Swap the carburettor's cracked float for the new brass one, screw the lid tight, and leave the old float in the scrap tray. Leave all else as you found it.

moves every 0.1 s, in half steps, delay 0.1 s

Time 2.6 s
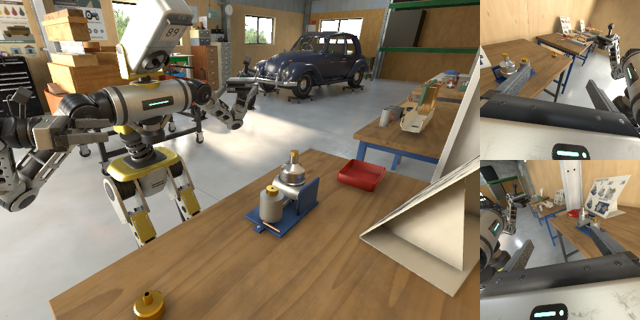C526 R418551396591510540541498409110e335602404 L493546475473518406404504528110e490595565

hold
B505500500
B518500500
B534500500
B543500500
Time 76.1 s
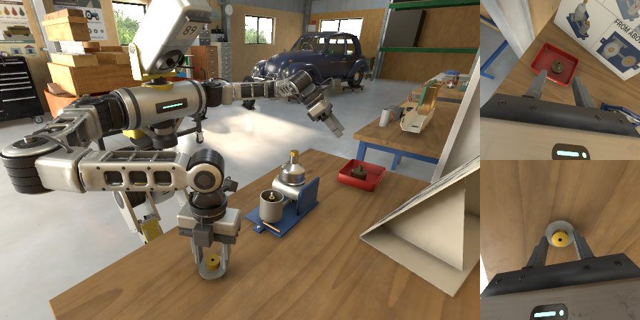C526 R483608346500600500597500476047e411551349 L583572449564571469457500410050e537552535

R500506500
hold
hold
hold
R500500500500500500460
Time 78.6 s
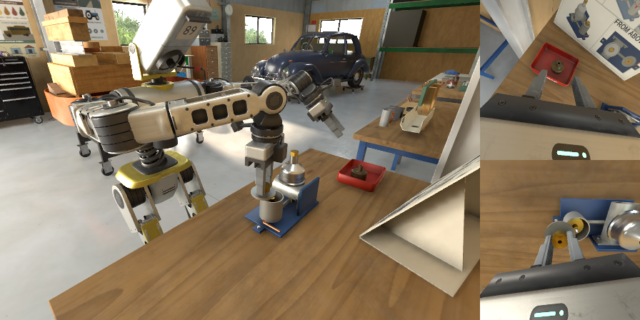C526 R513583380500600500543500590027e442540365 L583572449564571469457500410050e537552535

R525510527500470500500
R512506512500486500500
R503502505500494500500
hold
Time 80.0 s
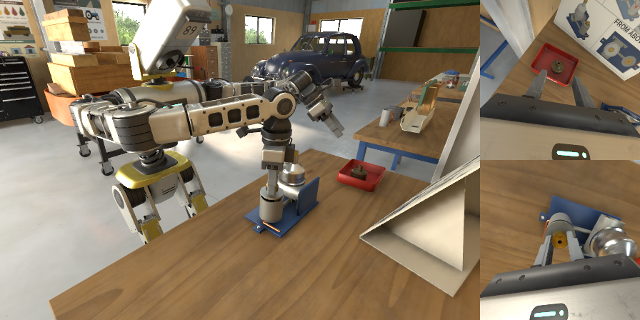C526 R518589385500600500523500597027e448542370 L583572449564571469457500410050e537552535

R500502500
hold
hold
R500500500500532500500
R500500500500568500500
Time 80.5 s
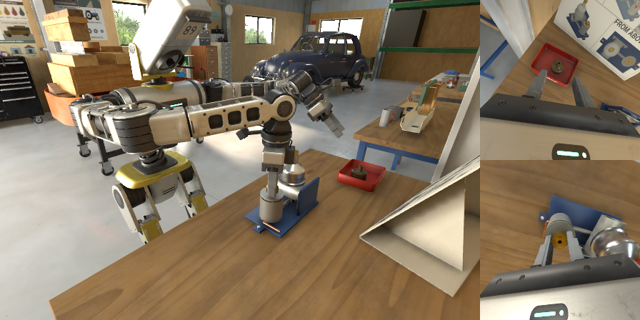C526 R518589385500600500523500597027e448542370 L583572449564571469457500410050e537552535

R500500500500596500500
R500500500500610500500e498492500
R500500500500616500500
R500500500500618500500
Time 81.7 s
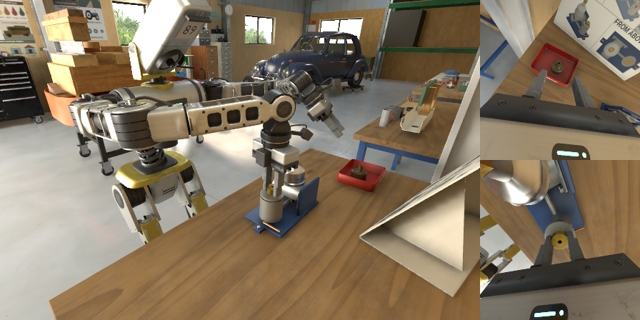C526 R518589385500600500539500408027e448540370 L583572449564571469457500410050e537552535

R502500500500618500500
R502500500500618500500
R502500498500620500500
R502500498500620500500
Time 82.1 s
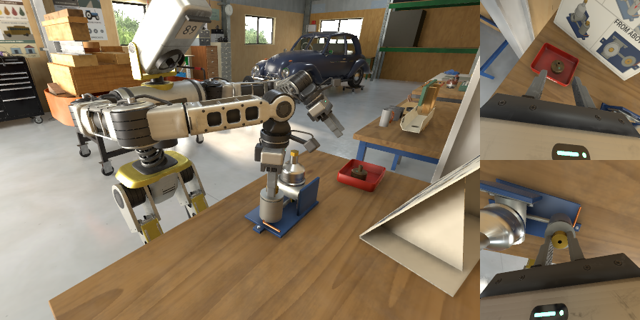C526 R518589385500600500454500411027e448539370 L583572449564571469457500410050e537552535

R502500498500618500500
R502500498500618500500
R500500498500620500500
R500500498500620500500e500488502
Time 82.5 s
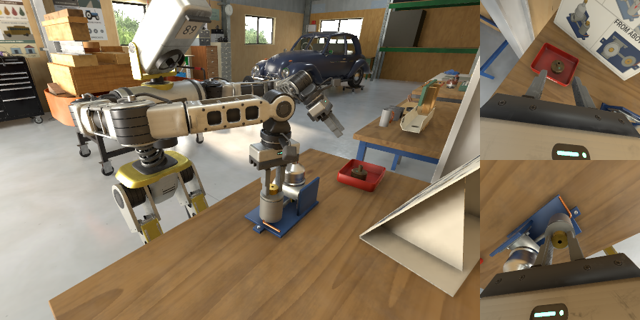C526 R518589386500600500405500468027e448539370 L583572449564571469457500410050e537551535

R500500498500618500500
R500500498500616500500
R500500498500604500500
R500500498500584500500
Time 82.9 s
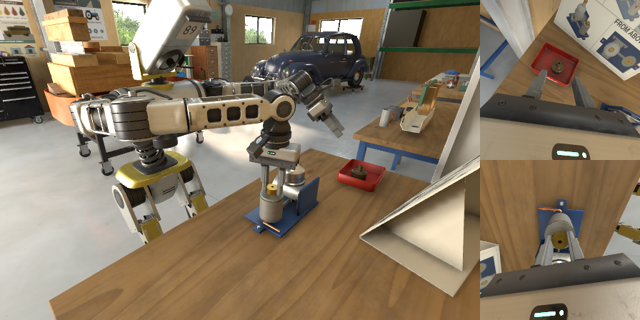C526 R518589385500600500420500560027e448536371 L583572449564571469457500410050e537552535

R500500498500548500500
hold
R500500498500502500500
hold
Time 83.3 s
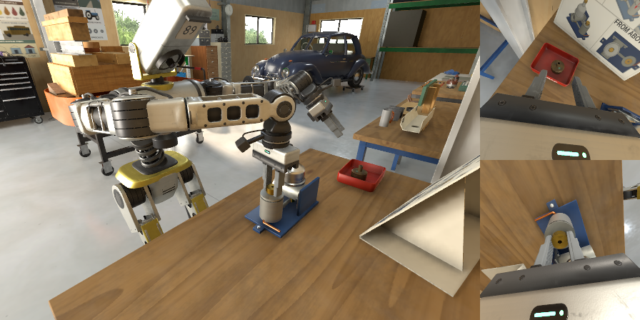C526 R518589385500600500441500581027e448536371 L583572449564571469457500410050e537552535

R500500498500500500510
hold
hold
hold
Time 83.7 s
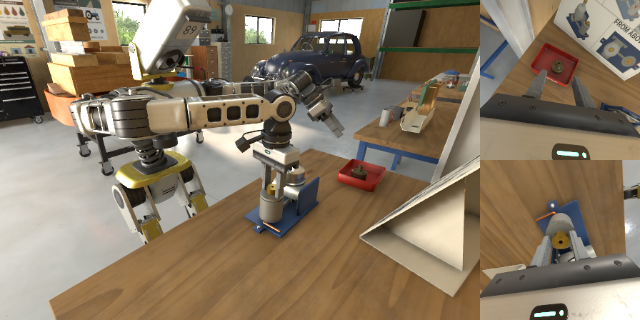C526 R518589385500600500441500581037e448536371 L583572449564571469457500410050e537552535

R500500502500494500500
R500500502500466500500
R500500500500434500500
R500500500500406500500
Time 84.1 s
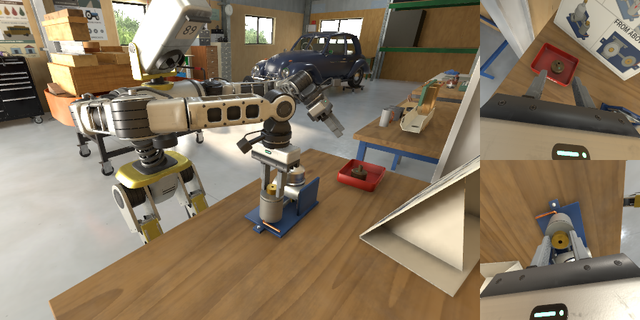C526 R518589385500600500423500564037e448537371 L583572449564571469457500410050e537552535

R500500500500390500500
R500500500500382500500
R500500500500380500500
R500500500500380500500
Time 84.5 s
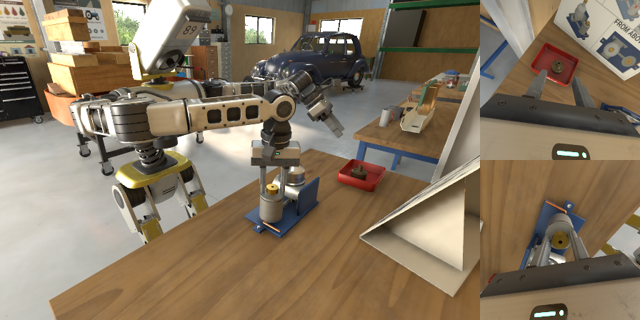C526 R518589385500600500401500485037e448538370 L583572449564571469457500410050e537552535

R500502500500380500500
R500502500500380500500
R500500500500380500500
R500498500500380500500
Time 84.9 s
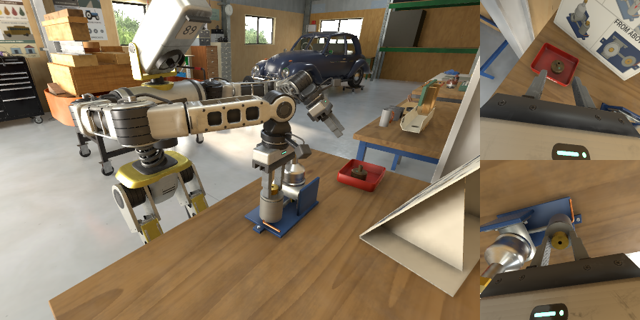C526 R518589385500600500449500414037e448539370 L583572449564571469457500410050e537552535

R500500502500380500500
R500500502500380500500
R500500500500380500500
R500500500500380500500
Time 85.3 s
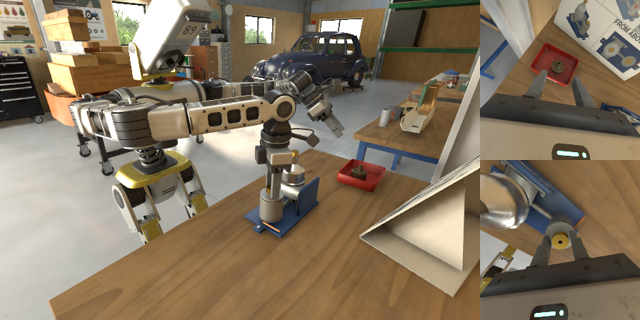C526 R518589385500600500535500406037e448540370 L583572449564571469457500410050e537552535

R500500500500380500500
R500500500500380500500
R500500500500380500500
R500500500500380500500
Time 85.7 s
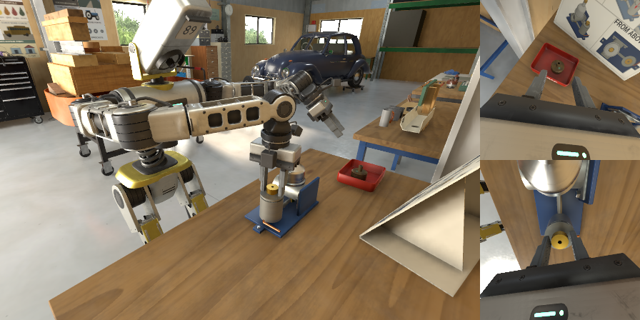C526 R518589385500600500595500468037e448541370 L583572449564571469457500410050e537552535

R500500500500380500500
R500500500500380500500
R500500500500380500500
R500500500500380500500
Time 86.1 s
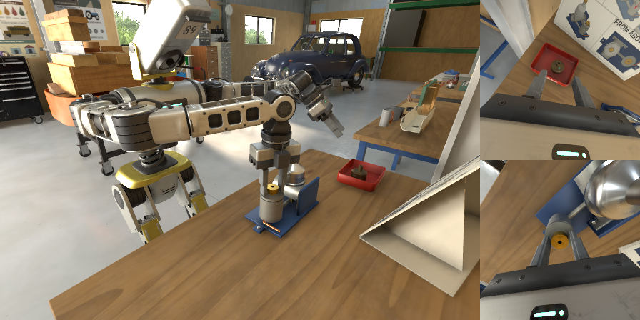C526 R518589385500600500590500544037e448541370 L583572449564571469457500410050e537552535

R500500500500382500500
R500500500500396500500
R500500500500416500463
R500500500500450500500
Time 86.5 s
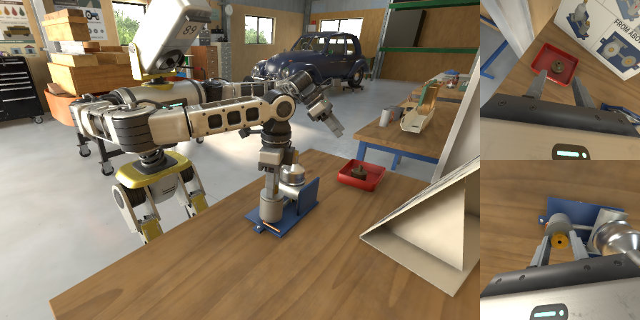C526 R518589385500600500524500597028e448542370 L583572449564571469457500410050e537552535

R500500500
hold
R500500500500506500500
R500500500500534500500
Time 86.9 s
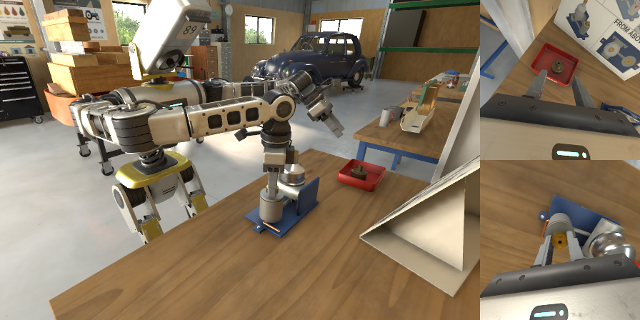C526 R518589385500600500517500599027e448542370 L583572449564571469457500410050e537552535

R500500500500566500500
R500500500500594500500
R500500500500612500500
R500500500500620500500
